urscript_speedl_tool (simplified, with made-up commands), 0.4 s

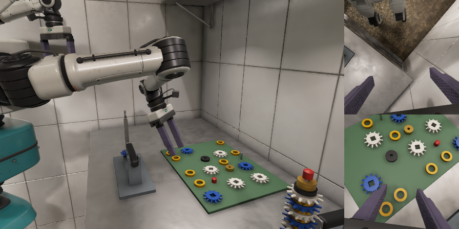R 14 363 758, 39 91 -16, -39 0 -92, 67. L -473 71 937, 0 100 0, -92 0 39, 128. Base. Camera 1272, 0 29 96, 100 1 0

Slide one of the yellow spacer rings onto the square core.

right: speedl(in_tool([-0.013, 0.001, 0.030, 0.00, 0.00, 0.00]), a=5)
right: rq_move(167)
left: speedl(in_tool([0.000, 0.000, 0.000, 0.00, 0.00, 0.00]), a=5)
left: rq_move(0)
set_base([0.000, 0.000, 0.000])
